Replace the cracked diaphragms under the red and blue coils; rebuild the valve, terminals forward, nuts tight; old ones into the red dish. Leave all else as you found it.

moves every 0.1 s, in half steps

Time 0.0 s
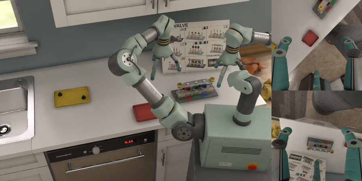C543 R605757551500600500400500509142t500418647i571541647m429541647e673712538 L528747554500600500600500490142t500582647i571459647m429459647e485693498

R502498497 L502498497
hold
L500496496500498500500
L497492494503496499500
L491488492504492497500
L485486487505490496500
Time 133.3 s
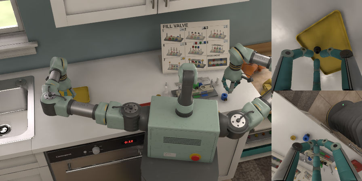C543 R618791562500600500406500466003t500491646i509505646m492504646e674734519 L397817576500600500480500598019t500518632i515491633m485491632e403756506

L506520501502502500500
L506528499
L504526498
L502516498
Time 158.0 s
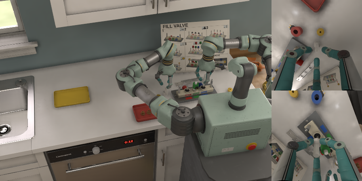C543 R591801592500600500419500441019t500482646i516508646m485509646e661738583 L538806591500600500401500516033t500524647i521488647m479488646e485758546

R499504494 L504528499
R499512494 L504542499
R501520496 L502548498
R502524498 L502548498
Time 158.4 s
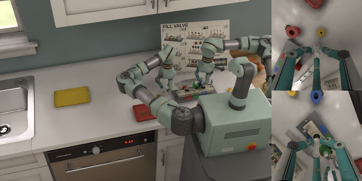C543 R591803592500600500419500441019t500482646i516508646m485509646e660740584 L538813591500600499401500516033t500524647i521488647m479488646e485762546

R502524498 L501548496
R503524496 L501540496
R503522496 L501528496
R503520496 L502514498
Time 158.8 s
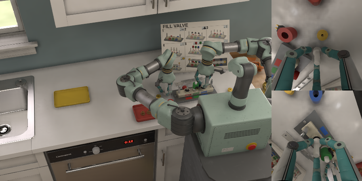C543 R591808592500600500419500441019t500482646i516508646m485509646e660743584 L538820591500600499401500516033t500524647i521488647m479488646e485767545

R502514498 L502504498
R502508498
hold
hold
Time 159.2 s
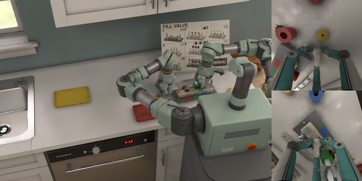C543 R591810592500600500419500441019t500482646i516508646m485509646e660744584 L538821591500600500401500516033t500524647i521488647m479488646e485768545

Rt500509495m507493496
hold
R500498498
R500500498
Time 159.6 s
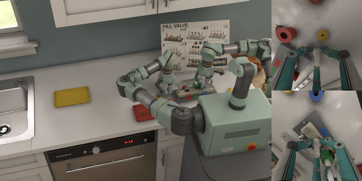C543 R591810592500600500419500441019t500482646i516508646m485508646e660744584 L538821591500600500401500516033t500524647i521488647m479488646e485768545

R500502498
R500506498
R500510498
hold
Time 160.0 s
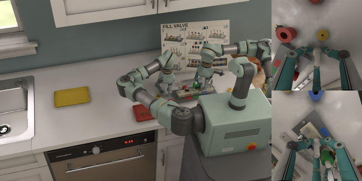C543 R591811592500600500419500441019t500482646i516508646m485508646e660745585 L538821591500600500401500516033t500524647i521488647m479488646e485768545

hold
hold
Rt500507497i494495496m506495497 L500500498t500496500i496503500m503502500
R502498498t500502499i498498499m502498499 Lt500495500i495503500m504502500
Rt500499500i501500500m499500500 Lt500495500i495503500m504502500
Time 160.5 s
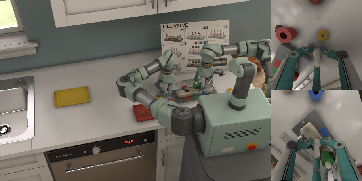C543 R591811592500600500419500441020t500481646i516509646m485508646e660746585 L538821591500600500401500516025t500520647i518490647m482489646e485768545

Rt500498500i502501500m498501500 Lt500495500i495503500m504502500
Rt500497500i503502500m497502500 Lt500495500i495503500m504502500
R500494498t500496500i504502500m496502500 L502494498t500499500i499501499m502501500
R500476498t500493500i506504500m493504500 L502480498t500497498i495503497m504503498
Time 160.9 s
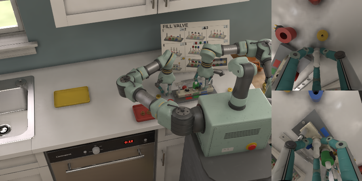C543 R591811592500600500419500441028t500477646i519511646m481510646e660746585 L538821591500600500401500516021t500519647i516491648m483490647e485768545

R500454498m494504500 L505464497t500493496i490506494m508505495
R502434498 L509444497t500490495i488507493m511507494
R505426497500502500500i502501501 L515430496t500492496i490506495m508505495
R513432492500508500500i501501501 L527414494t500494497i493505497m506504497
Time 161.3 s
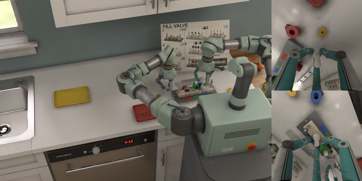C543 R591800592500600500419500442039t500472646i524513646m476514646e660739584 L539811591500600500401500516019t500518646i514491646m485491646e486763546

R525446486500520500500 L544408491
R553464476500538500500 L567410489
R578482466500554500500 L585422486
R605508454500566500500 L596444483
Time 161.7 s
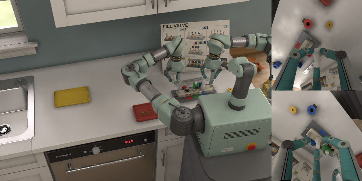C543 R600795588500600500407500463039t500472646i524514647m476514646e668736582 L551797589500600500401500516019t500518646i515491647m485491646e492753551

R616532450500570500500 L598466484e570492544
R607558453498570500500 L588494484
R583572463498568500500 L571514487
R551572474500558500500 L546530489
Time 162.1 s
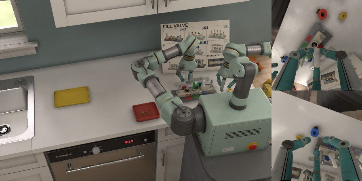C543 R618805581500600500400500504039t500472646i524514647m476514646e686744578 L566796587500600500401500516019t500518646i515491647m485491646e503753558

R525562484500546500500 L525534494
R508538491500528500500 L509524495
L501512496
Li493506496m505505497
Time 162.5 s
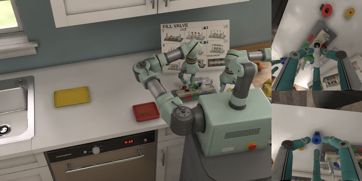C543 R620812579500600500402500520039t500472646i524514647m476514646e690752577 L568800587500600499401500516019t500518646i515491647m485491646e506757559

R500498498
hold
hold
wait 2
R496496497 L496496497
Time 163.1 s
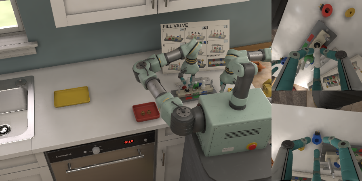C543 R620812580500600500402500520039t500472646i524514647m476514646e690752577 L568800587500600500401500516019t500518646i514492646m484491646e505757559

hold
Li494506497
hold
hold
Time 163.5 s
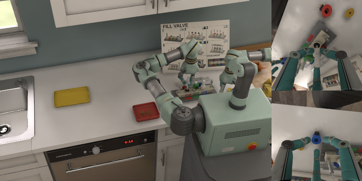C543 R620812580500600500402500520039t500472646i524514647m476514646e690752577 L567800587500600500401500516019t500518646i515492647m484491646e505757559

R500512498 L499500496
R500522498 L499504494
R500524498 L499512494
R500516498 L499520496
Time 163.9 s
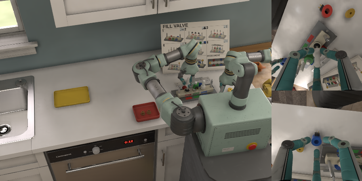C543 R620815580500600500402500520039t500472646i524514647m476514646e690754577 L567801586500600500401500516019t500518646i515492647m484491646e505758559

R500514498 L499524496
R501514496 L499526496
R501512496 L501524496
L500524498
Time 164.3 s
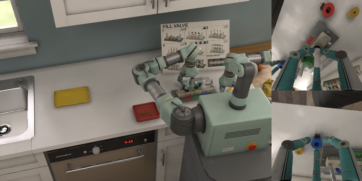C543 R620818579500600500402500520039t500472646i524514647m476514646e690755577 L567806586500600499401500516019t500518646i515492647m484491646e504761559

L500520498
L500516498
hold
hold
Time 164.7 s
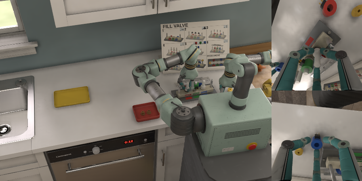C543 R620818579500600500402500520039t500472646i524514647m476514646e690756577 L567809586500600499401500516019t500518646i515492647m484491646e504763558

hold
L501502496
L500504498
L500508498
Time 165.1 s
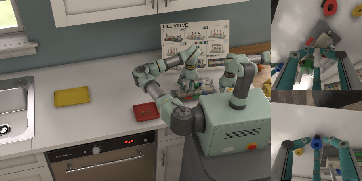C543 R620818579500600500402500520039t500472646i524514647m476514646e690756577 L568810586500600500401500516019t500518646i515492647m484491646e505764558

L500510498
hold
hold
L498500498t500492497i493506496
